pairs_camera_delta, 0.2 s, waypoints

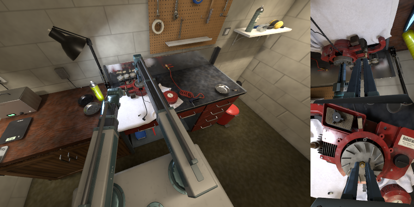R -153 -232 1090, -1 64 77, 84 -41 35, 14. L -262 -85 877, -7 -10 99, -99 8 -7, 5. Camera 861, 0 -63 -77

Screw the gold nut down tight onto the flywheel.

R: position x=+0 y=+0 z=+1 rotation rx=-0.1 ry=+2.6 rz=+3.1 grip=-14 | L: position x=+0 y=+0 z=+0 rotation rx=-0.6 ry=-0.2 rz=+0.5 grip=+2
